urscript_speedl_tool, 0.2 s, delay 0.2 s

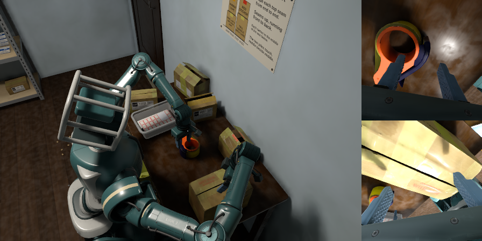R 154 925 554, -29 95 11, -35 0 -94, 100. L -4 1039 824, -1 100 0, -79 0 -62, 54. Base. Camera 1895, -1 73 68, 100 2 0

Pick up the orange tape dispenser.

speedl(in_tool([0.000, 0.000, 0.000, 0.00, 0.00, 0.00]), a=5) # right
rq_move(23) # right
speedl(in_tool([0.011, -0.001, 0.135, 0.00, 0.00, 0.00]), a=5) # left
rq_move(129) # left
set_base([0.000, 0.000, 0.00])
